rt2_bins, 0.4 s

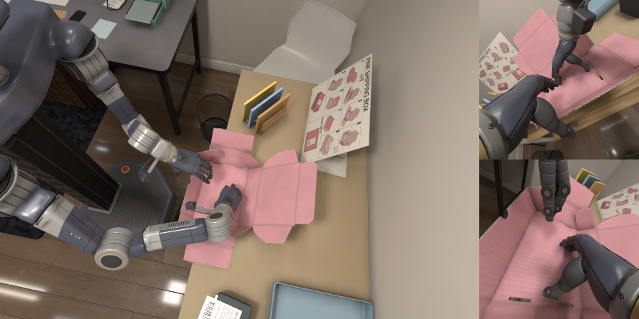R 565 -41 796, -11 6 -99, 20 98 4, 96, tips 16 -10 122, 21 106 124, 4 107 125, -13 107 122, -28 104 102. L 444 4 876, 7 0 -100, -100 0 -7, 96, tips 15 12 123, 21 -106 124, 4 -107 125, -13 -107 122, -28 -104 102. Base. Camera 612 -302 1753, -2 42 -91, 98 19 7

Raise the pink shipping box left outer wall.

0 128 128 128 128 128 128 25 128 128 128 128 128 128 129 127 128 128 128 128 128 128 128 130 128 108 128 128 128 0 128 128 128 128 128 128 128 128 128 128 128 128 128 128 128 128 128 128
